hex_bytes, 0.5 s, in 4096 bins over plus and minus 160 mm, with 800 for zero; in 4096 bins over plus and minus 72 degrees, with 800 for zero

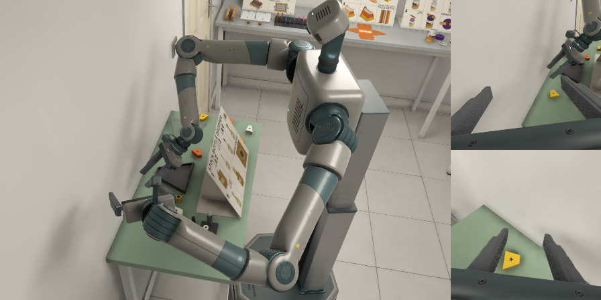R -256 1164 1097, -68 68 -28, -38 0 92, 66. L -217 892 781, -41 48 78, 91 12 40, 128. Base. Camera 1350, 3 67 74, 100 -5 0

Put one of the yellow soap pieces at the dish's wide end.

4AB72DB3D8237FC7EE7C0800800800800800800000800800800
